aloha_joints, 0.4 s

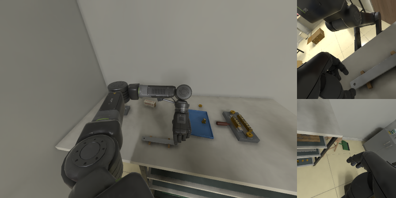R joints 6 80 46 130 -90 103 -147, 320 -388 241, 0 0 -100, 100 0 0, 96, tips 15 -12 123, 21 106 124, 4 106 125, -13 107 122, -28 104 102. L joints 89 65 -86 109 125 -91 -92, 333 253 57, -2 -1 -100, 72 69 -2, 21, tips 15 -22 124, 15 -72 125, 6 -43 75, -10 -40 66, -21 -39 60. Torso joints 243. Base. Head 56 32. Camera 85 73 499, 43 70 -57, 82 -57 -7
[1.552, 1.134, -1.504, 1.899, 2.188, -1.592, -1.610, 0.22, 0.015, -0.022, 0.124, 0.015, -0.072, 0.125, 0.006, -0.043, 0.075, -0.010, -0.040, 0.066, -0.021, -0.039, 0.060, 0.099, 1.402, 0.811, 2.263, -1.566, 1.789, -2.563, 1.00, 0.015, -0.012, 0.123, 0.021, 0.106, 0.124, 0.004, 0.106, 0.125, -0.013, 0.107, 0.122, -0.028, 0.104, 0.102, 0.243, 0.000, 0.000, 0.000, 0.969, 0.561]

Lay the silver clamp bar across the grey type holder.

[1.500, 1.148, -1.517, 1.897, 2.156, -1.550, -1.646, 0.22, 0.015, -0.021, 0.124, 0.015, -0.072, 0.125, 0.006, -0.043, 0.075, -0.010, -0.040, 0.066, -0.021, -0.039, 0.060, 0.099, 1.402, 0.810, 2.263, -1.566, 1.789, -2.563, 1.00, 0.015, -0.012, 0.123, 0.021, 0.106, 0.124, 0.004, 0.106, 0.125, -0.013, 0.107, 0.122, -0.028, 0.104, 0.102, 0.243, 0.000, 0.000, 0.000, 0.969, 0.561]
